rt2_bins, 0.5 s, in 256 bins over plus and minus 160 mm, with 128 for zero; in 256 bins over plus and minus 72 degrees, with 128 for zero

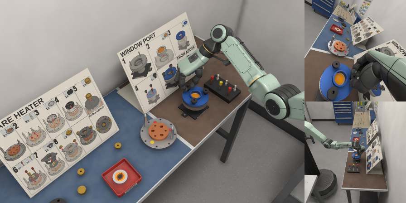R 744 102 991, 0 0 -100, 28 96 0, 16, tips 19 37 147, 31 72 150, 8 72 149, -13 48 75. Camera 90 686 1899, 55 -34 -76, -53 -85 0

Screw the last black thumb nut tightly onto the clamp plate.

0 128 128 128 128 128 57 253 129 129 128 128 127 128 128 127 129 128 129 124
